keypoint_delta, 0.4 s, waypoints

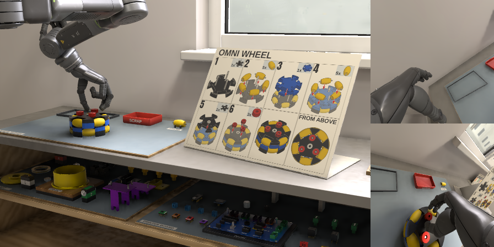R -279 276 1456, 0 100 0, 94 0 33, 30, tips 15 24 124, 24 70 125, 6 69 125, -10 39 64, -22 40 58. L -442 76 1668, 0 100 0, -48 0 -88, 96, tips 15 12 123, 21 -106 124, 4 -106 125, -13 -107 122, -28 -104 102. Base. Camera 361, 0 22 98, 100 1 0

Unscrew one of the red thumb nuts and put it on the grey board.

R499500501509500538492500458t500501500i500500500m500499500r500501502l500499501 L500500500 B500500500
